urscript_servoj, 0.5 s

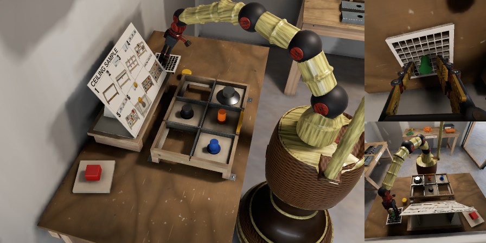R joints 27 41 32 45 11 42 -27, 813 -360 870, 37 -4 -93, 12 99 0, 54. Torso joints 163. Base. Camera 281 985 1978, 21 -63 -75, -96 -29 -2
servoj([0.4739, 0.7193, 0.5554, 0.7777, 0.1964, 0.7375, -0.4760])
rq_move(151)
set_torso([0.163])
set_base([0.000, 0.000, 0.0000])

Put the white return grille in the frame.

servoj([0.4731, 0.7233, 0.5555, 0.7756, 0.1975, 0.7343, -0.4761])
rq_move(228)
set_base([0.000, 0.000, 0.0003])
